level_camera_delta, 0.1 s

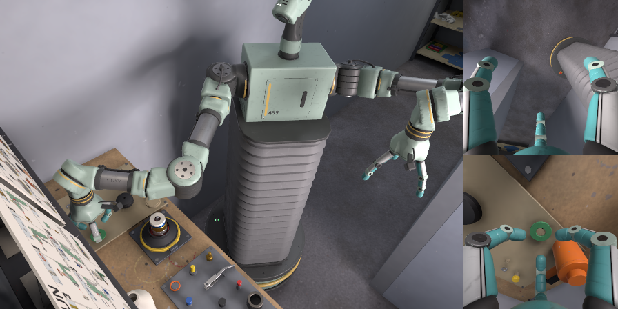R -368 883 568, 0 100 0, -52 0 -86, 52, tips 0 -34 135, 29 17 135, -29 17 135. L 493 668 637, 0 100 0, -99 0 -13, 142, tips 0 82 147, 71 -41 147, -71 -41 147. Base. Camera 929, 4 69 72, 100 -5 0

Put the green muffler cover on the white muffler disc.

R499524501500500500501t500500500i500500500m500500500 L500500500 B500500500
